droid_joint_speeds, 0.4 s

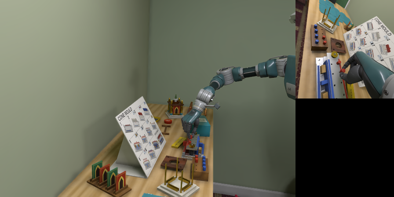R joints 72 36 -93 91 -124 44 -149, 594 -26 98, 0 0 -100, 81 59 0, 3, tips 15 33 124, 16 58 125, 7 45 65, -10 42 58, -22 41 53. Torso joints 760. Base. Camera 877 1297 617, -4 -97 -24, -100 3 3

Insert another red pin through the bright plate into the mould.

[-0.04, -0.01, -0.01, -0.05, -0.02, -0.04, -0.01, 1.00, 0.000, 0.000, 0.000, 0.000, 0.000, 0.000, 0.000, 0.000, 0.000, 0.000, 0.000, 0.000, 0.000, 0.000, 0.000, 0.000, 0.000, 0.000, 0.000]
